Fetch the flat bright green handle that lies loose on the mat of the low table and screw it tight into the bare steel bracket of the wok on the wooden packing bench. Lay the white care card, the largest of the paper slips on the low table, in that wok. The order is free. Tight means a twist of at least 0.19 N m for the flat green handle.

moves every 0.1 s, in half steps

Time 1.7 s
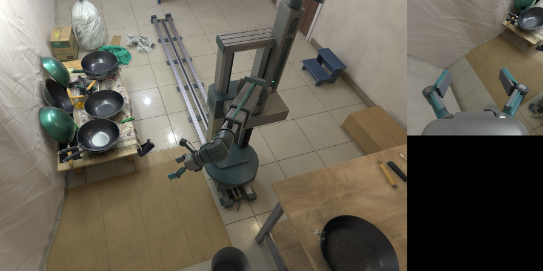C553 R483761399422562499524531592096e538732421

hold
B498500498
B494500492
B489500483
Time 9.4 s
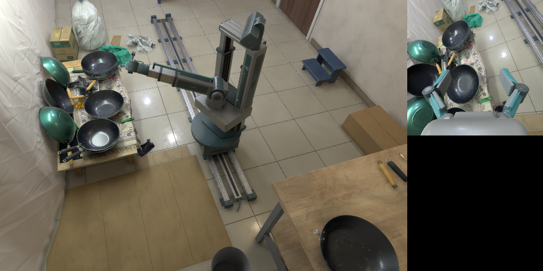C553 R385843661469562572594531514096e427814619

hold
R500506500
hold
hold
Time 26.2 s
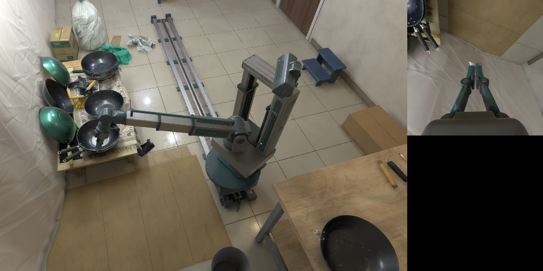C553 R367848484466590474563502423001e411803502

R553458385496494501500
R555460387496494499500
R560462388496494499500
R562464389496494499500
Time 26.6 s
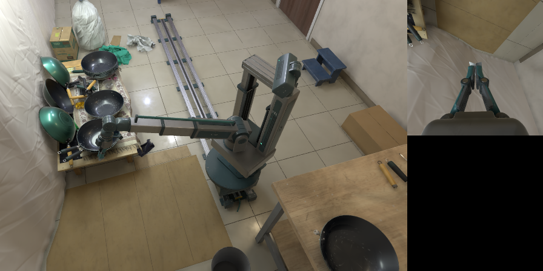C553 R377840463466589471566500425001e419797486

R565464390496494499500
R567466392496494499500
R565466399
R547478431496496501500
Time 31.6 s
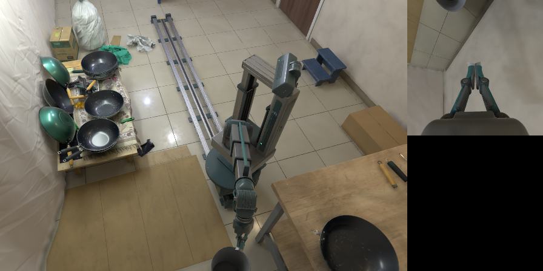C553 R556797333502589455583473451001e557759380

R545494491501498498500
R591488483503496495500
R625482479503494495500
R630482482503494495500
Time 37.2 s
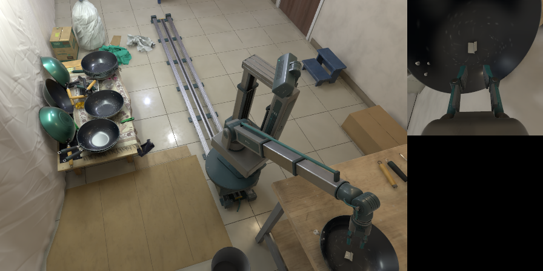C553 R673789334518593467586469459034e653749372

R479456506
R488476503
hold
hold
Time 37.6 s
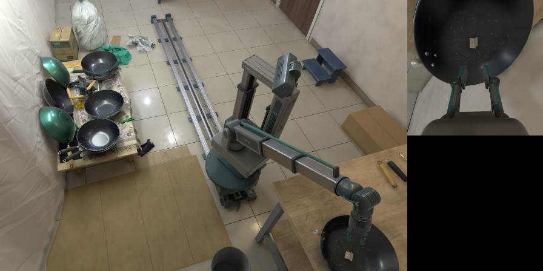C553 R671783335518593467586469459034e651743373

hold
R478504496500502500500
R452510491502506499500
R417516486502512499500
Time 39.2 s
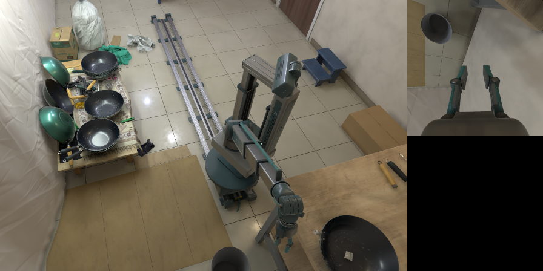C553 R596796332506593463564468430035e593756373

R368522517501520502500
R369524521501522502500
R369524522500522500500
R370526524500522500500
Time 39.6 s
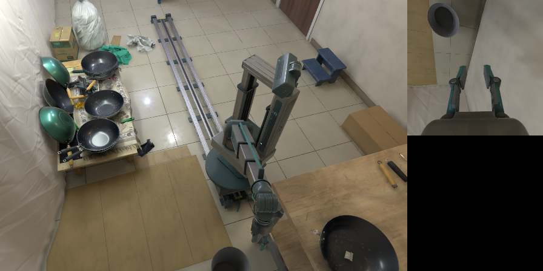C553 R572800335501593463554468422037e574760377

R371524528500522500500
R374526532500522500500
R373526536500522500500
R374526538500522500500
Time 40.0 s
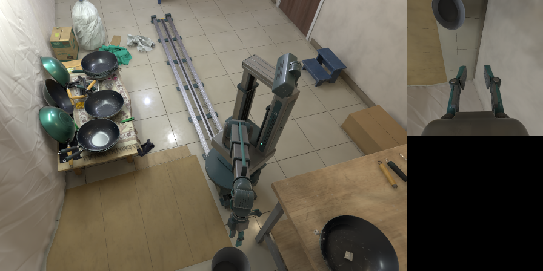C553 R549805341496593463543468415037e556764383

R374526540501522502500
R375526544501524502500
R378526547500524500500
R379526549500524500500
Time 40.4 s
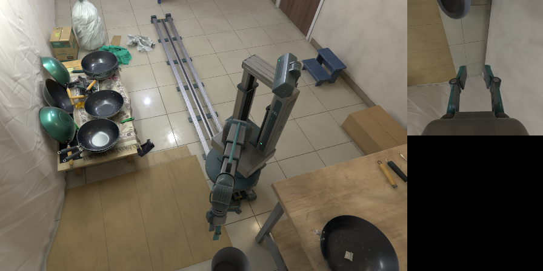C553 R526810349491593464530468410037e540769390

R380526553500522500500
R380526555500522500500
R381526558500522500500
R382528560500524500500
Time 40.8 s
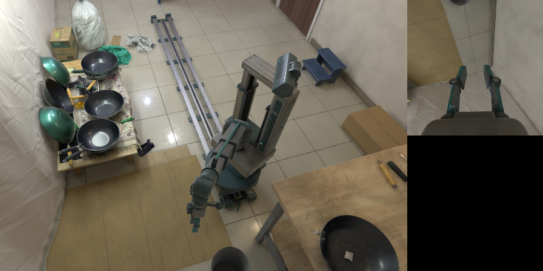C553 R505814359487593465517467407037e523773398

R385528564500524500500
R387528565501524502500
R395526563501522502500
R428518545
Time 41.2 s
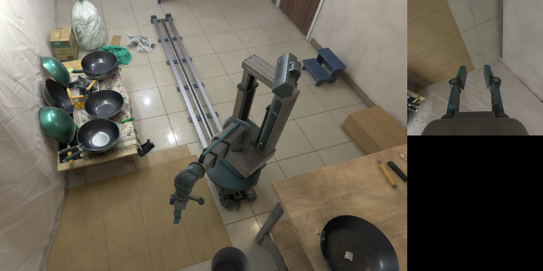C553 R485819370482593467504467406037e508778407

R465510522500508500500
hold
R500500500
hold
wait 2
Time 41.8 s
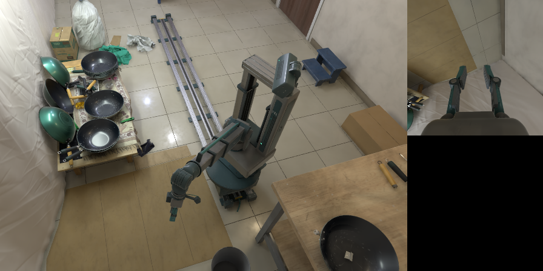C553 R483820372481593468502467406037e505779409

R461510525500508500500
R425520552500516500500
R398528574500522500500
R396530579500522500500
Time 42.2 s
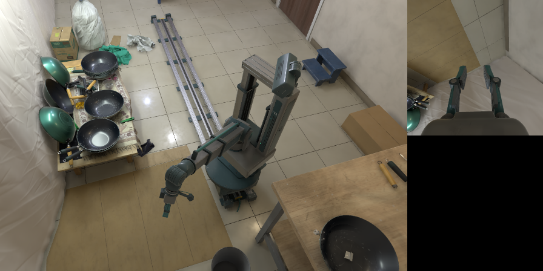C553 R472823380479593469494467406037e497781415

R396532581500522500500
R399532583500522500500
R402530586500524500500
R405530589500524500503
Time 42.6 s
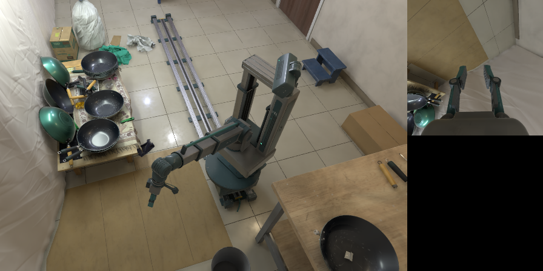C553 R454828394475593472481467407037e484786427

R407532591500524500500
R408534593500524500500
R411534596500524500500
R413536597499522498500
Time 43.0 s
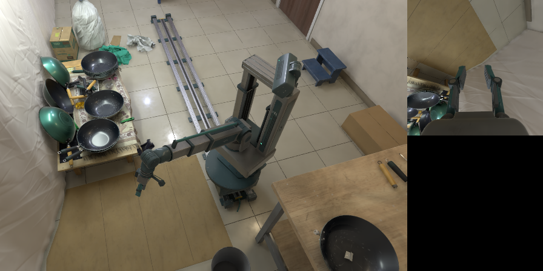C553 R437834411472593475468467411040e471791440

R418538600497522497500
R423538601496522495500
R425540602494522493500
R427542604494522493500
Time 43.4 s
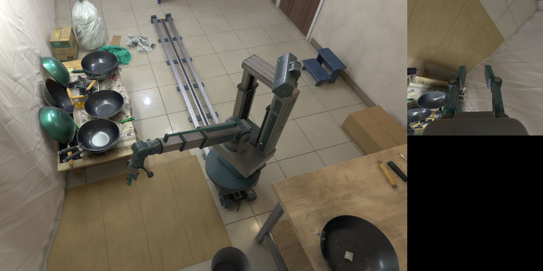C553 R423841429472593477455466418040e459797454

R432544604492522492500
R436546605491522490500
R437546609489524491500
R440546611488524489500
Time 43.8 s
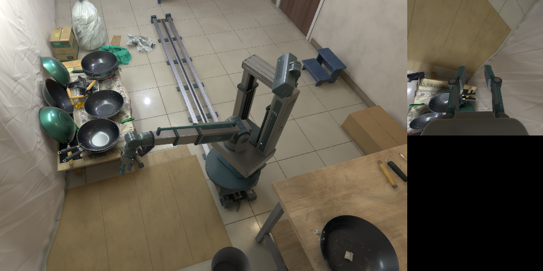C553 R411849448474593475442464427040e448804472

R444550609487522489500
R448550610484522488500
R451552612482522488500
R451550614482524486500
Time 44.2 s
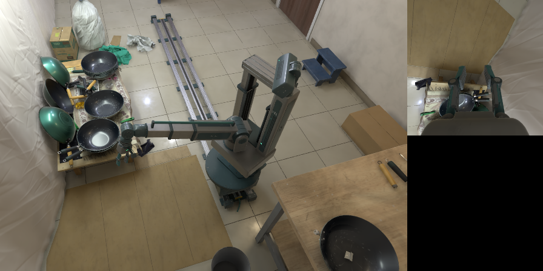C553 R401859469477592469430462440040e438812492

R455552613480524487500
R457552614478524488500
R462552615476524488500
R462550615474524489500
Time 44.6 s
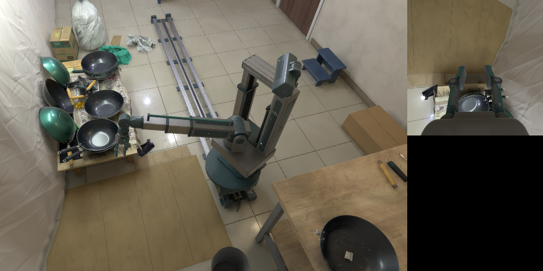C553 R393868489479589460419461456040e430822514

R464550616472524489500
R467550617472526489503
R469550619473526491500
R471550618473526491500
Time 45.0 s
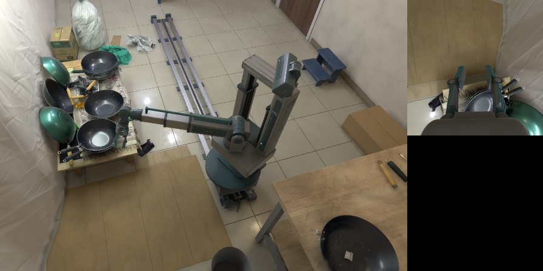C553 R387877510478582448411461477043e425833538

R474550620471526494500
R478548614471524494500
R487532579481518497500
R494514539
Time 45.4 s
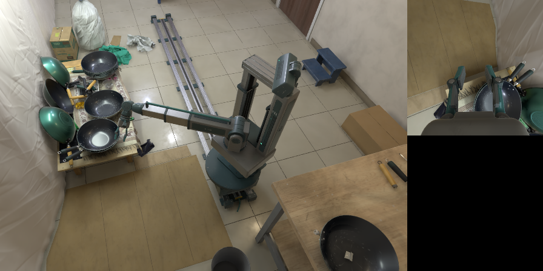C553 R383885530472573438407462497043e423844560

hold
hold
hold
R493518541491510496500
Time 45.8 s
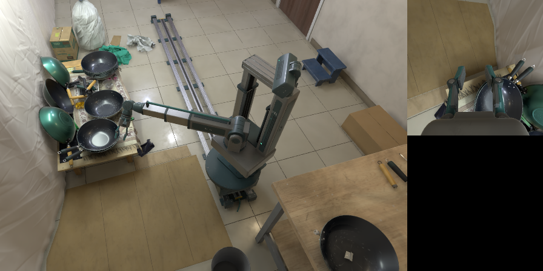C553 R383886531471573438407462498043e424845561

R489534584480518495500
R487548616472526496500
R489548622470526498500
R493550623470528498500
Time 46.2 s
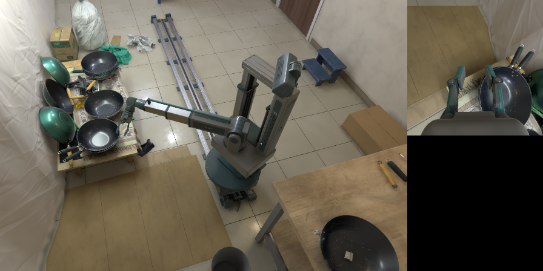C553 R381893548464564432407465516043e425855579

R496552624473528499500
R499552623475528499500
R501552622475528499500
R505554621475528499500
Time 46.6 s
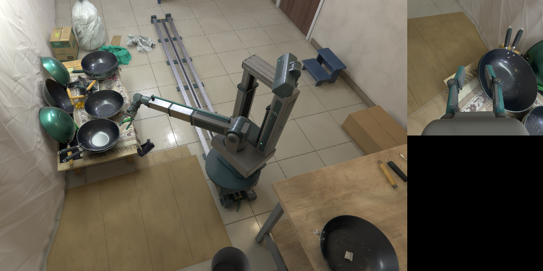C553 R381902571453553429412471537043e430869600

R509554620477528500500
R513556621477526500500
R517556620477526500500
R519558619480528502500
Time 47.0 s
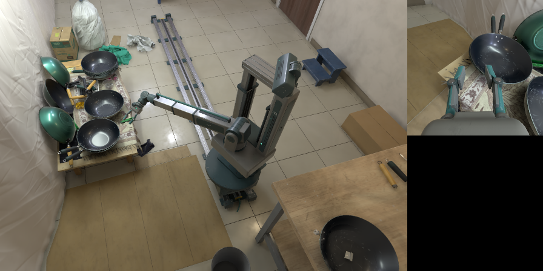C553 R383912592441542431420478555043e437883618

R522560616480528502500
R526562615482528501500
R530564614481528499500
R533566611481528499500
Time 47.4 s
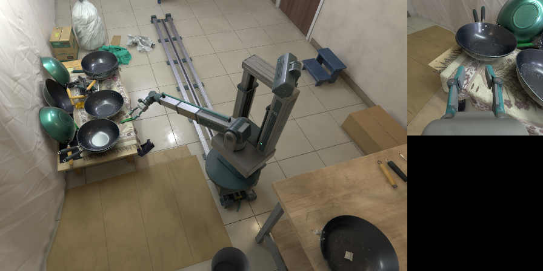C553 R388923613429533438431485571043e446897634

R537568610482528501500
R541570607484526501500
R542570605484526501500
R542566596485524500500
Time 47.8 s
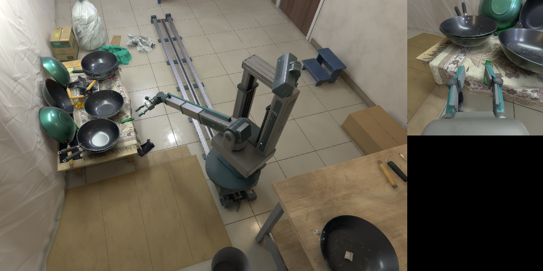C553 R395935633419526447444493582043e457912647

R541562586487524499500
R533548565491518498500
R525536545493512498500
R513520525496506499500
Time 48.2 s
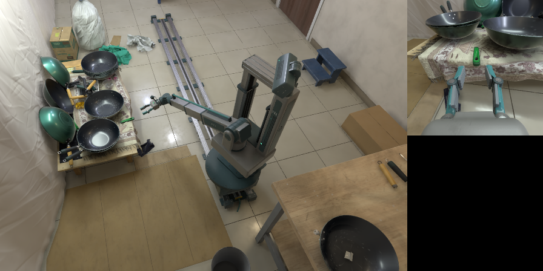C553 R401945646414523455454499589043e465922654

hold
R501502502500502500500
hold
hold
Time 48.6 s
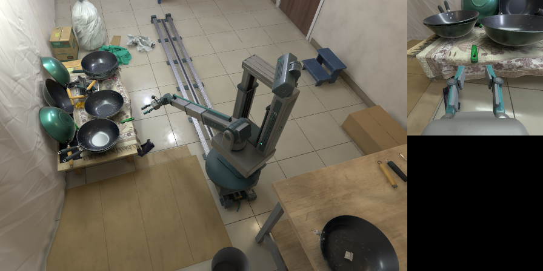C553 R402946647413523456455500589043e466923655

hold
hold
R490510493497500505500
R475522484494500510497
R456538475490498517500
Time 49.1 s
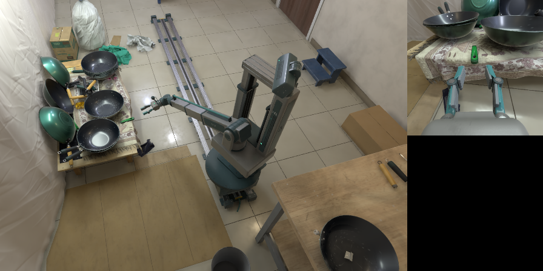C553 R400947646413520456455500589043e465926654

R443548468488498524500
R436550466488500524500
R436544464490500522500
R441530467494500514500
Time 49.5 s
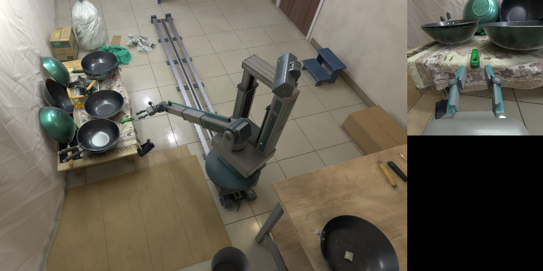C553 R389956640411505454454500589040e455941650

R448518471496500509500
R458506477
R468502482
R480500489
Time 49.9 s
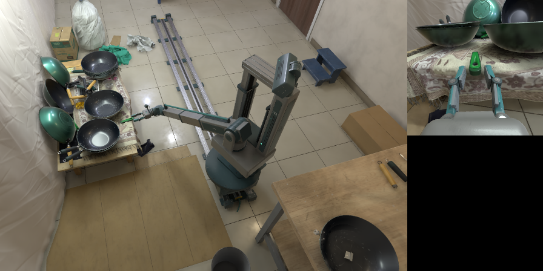C553 R381958636411500454454500589040e447946646

hold
hold
hold
R493502498
R491502496
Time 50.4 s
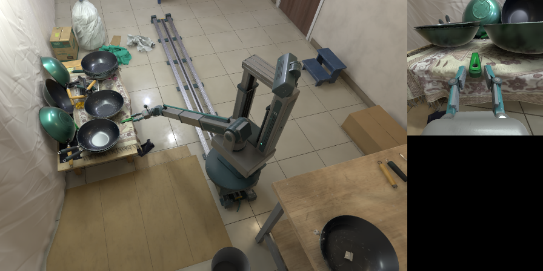C553 R380958635411500455455500589039e447946646

R500500500
hold
hold
hold
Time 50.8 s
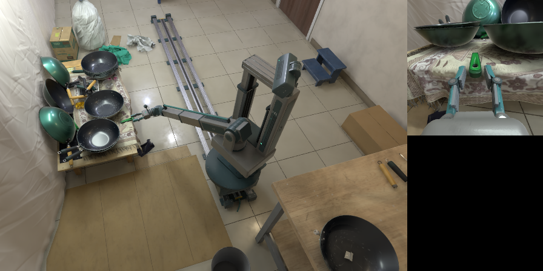C553 R380958635411500455455500589040e447946646

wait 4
R501502502500500500460
hold
hold
hold
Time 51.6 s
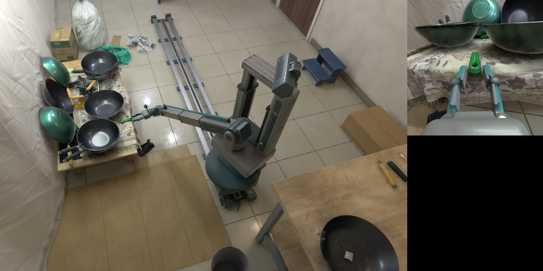C553 R380958636411500455455500589029e447946646

hold
hold
hold
hold
R502480501
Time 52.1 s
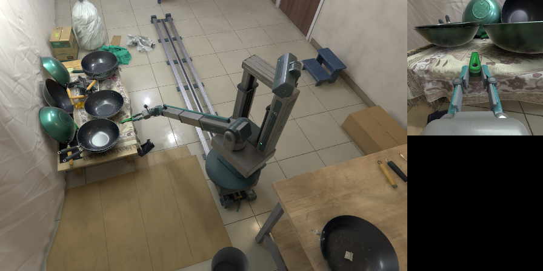C553 R380958635411500455455500589026e447946646

R507456502
R508428500501498502500
R506412492503496503500
R497402474506494507500
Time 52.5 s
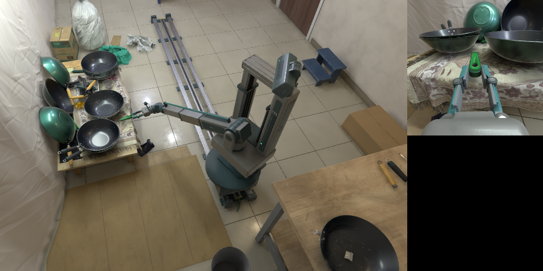C553 R381947635411500454454499589026e448936646

R487400454510492507500
R478400436515490510500
R472400425516488512500
R472402416516488514500
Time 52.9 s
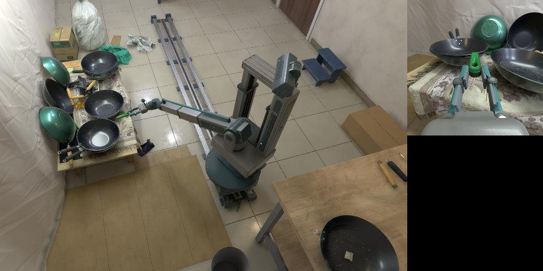C553 R378929625414500449449489585026e444920639

R474402414516488514500
R477404411518486514500
R481404410516486514500
R484408407517486516500
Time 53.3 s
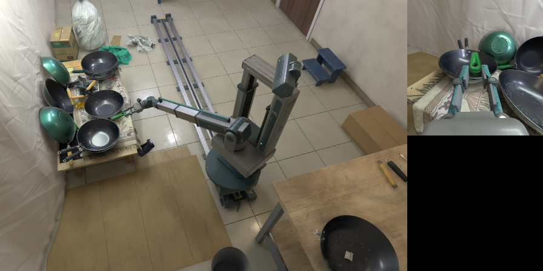C553 R374912609419499442444475579026e439905628

R488410406517488516500
R490410405517488516500
R493410402517486516500
R495412402517486516500
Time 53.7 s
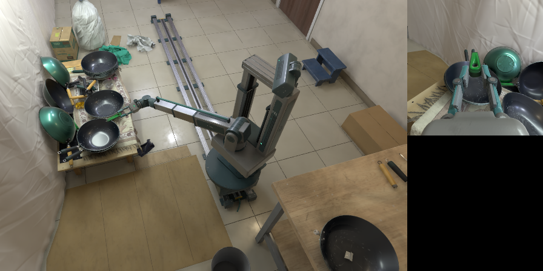C553 R371896592424498435441462571026e435891616

R498416399515486517500
R502416398515486517500
R506418396515486517500
R510418395516486518500
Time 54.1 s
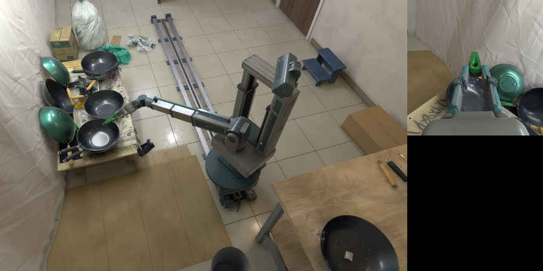C553 R371880574430498429439449561026e433877602

R514422394516486518500
R518424393516486518500
R520424393514486519500
R522426394514486519500
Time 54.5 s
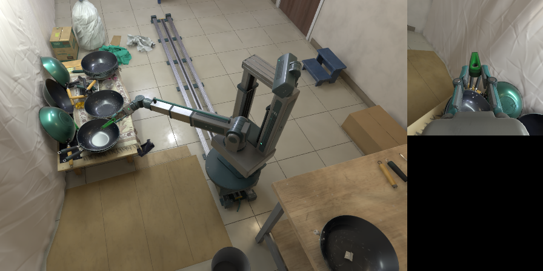C553 R374866554436498423441436550026e433865588

R526428393514484519500
R530430392514484519500
R534432391514484521500
R535434390514484521500
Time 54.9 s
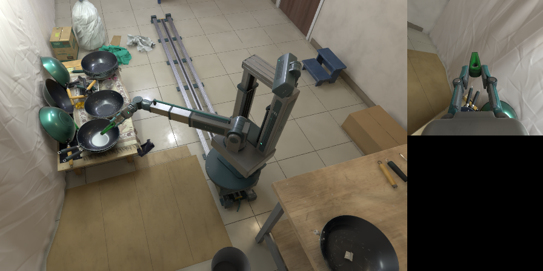C553 R379854535444498417445426538026e434854574

R540436393512486521500
R542436392512486521500
R547438393512484521500
R549440393513484523500
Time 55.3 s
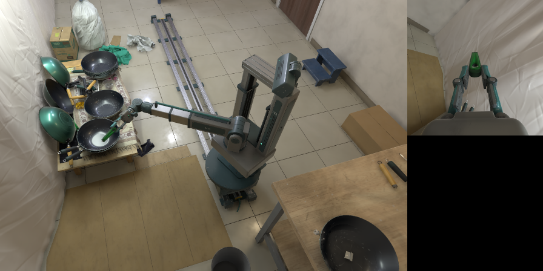C553 R387842515452499412453416527026e438843559

R553444394511484524500
R557446392511484524500
R559448394510482522500
R564448397511482524500
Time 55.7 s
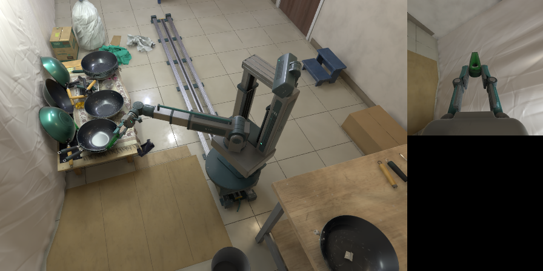C553 R396832495462500408463408516026e443835544

R567450398511482524500
R571452399509482524500
R568458404508482523500
R548472434505488517500
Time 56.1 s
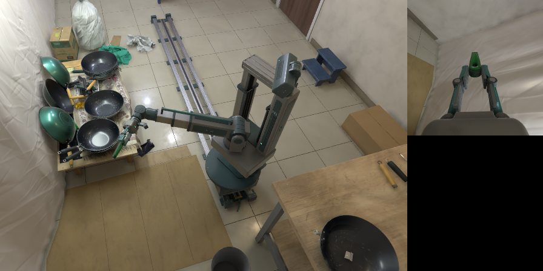C553 R409823477472501404476403506026e449827531

R522486469
hold
hold
hold
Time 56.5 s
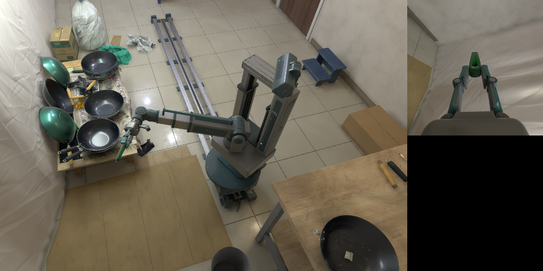C553 R411822473474501403480402504026e451826528

R528486467502494508500
R556472432507488517500
R578462407509482524500
R583462404508480527500
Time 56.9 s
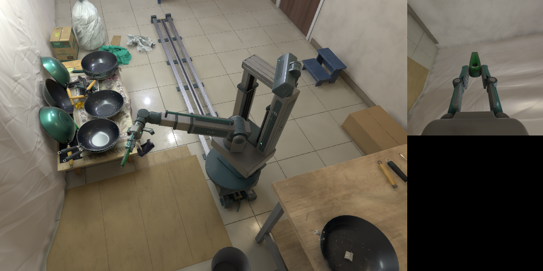C553 R421817461482503402490400499026e455822520

R588464407506480527500
R590466408506480527500
R591466412504480528500
R594468413504478528500
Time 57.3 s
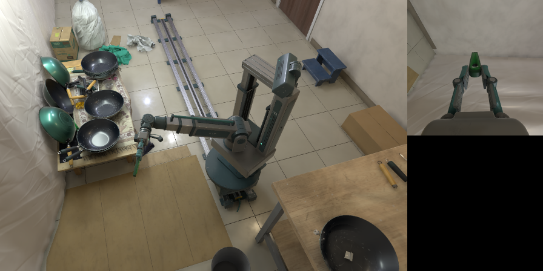C553 R437811445493504400508400495026e464816507

R596470415504478528500
R599472416504478528500
R602474419502478531500
R602476421500478531500
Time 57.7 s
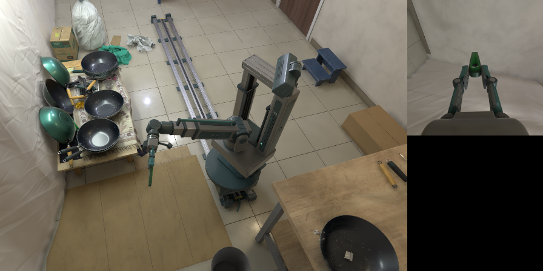C553 R455806429506507400527404495026e473811494

R605478424500476531500
R608480426500476529500
R611480429500476529500
R611480431498474530500
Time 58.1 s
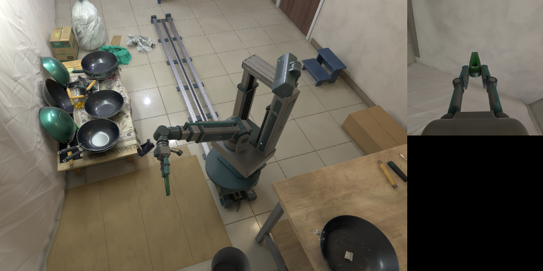C553 R475802416519509402545410500026e484807483

R613482435496474530500
R613482437496474530500
R616484438494474531500
R616486440494472531500
